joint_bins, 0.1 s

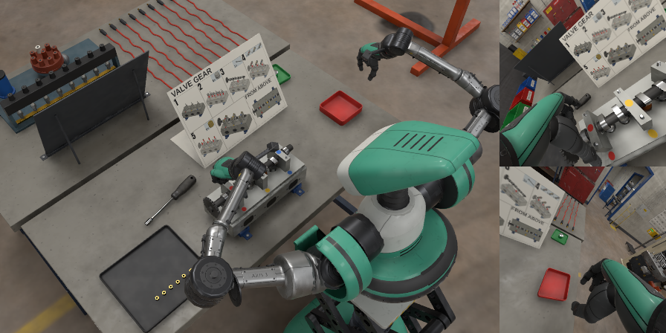R joints 124 87 -90 114 -102 85 -140, 472 -400 251, -1 0 -100, 97 -26 -1, 22, tips 15 21 124, 16 72 125, 6 44 74, -10 40 66, -21 39 60. L joints 138 66 -115 131 75 -74 70, 456 192 183, 0 0 -100, -100 -5 0, 71, tips 15 12 123, 15 -106 124, 6 -43 74, -10 -40 66, -22 -40 59. Torso joints 227. Base. Camera -257 697 1404, 47 -38 -80, -65 -76 -2

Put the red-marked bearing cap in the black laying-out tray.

128 128 128 128 128 128 128 59 128 128 128 128 128 128 128 128 128 128 128 128 128 128 128 129 128 124 129 126 130 129 187 128 127 128 128 129 128 128 128 128 128 128 128 128 128 128 128 128 128 128
